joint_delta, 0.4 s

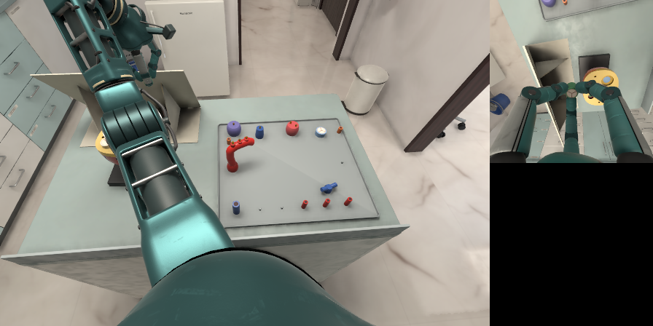R joints -26 78 58 -40 -108 -134, 644 197 1153, 8 0 -100, -76 65 -5, 15, tips 0 -15 152, 14 8 152, -14 8 151. Torso joints 622. Base. Head -5 54. Camera 103 -6 1506, 58 -5 -81, -9 -100 0

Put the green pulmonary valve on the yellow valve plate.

R409518353529567545485t500517490i477487485m523487485 B500500500 E501500
